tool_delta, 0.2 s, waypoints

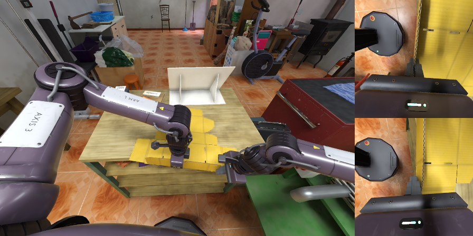R 184 566 216, -32 93 17, 3 -17 98, 0. L 2 551 251, 0 100 1, 12 -1 99, 3. Base. Head 9 46. Camera 605, 0 72 69, 100 0 0

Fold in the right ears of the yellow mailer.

R503536508497500491501 L500500500500500500497 B500500500
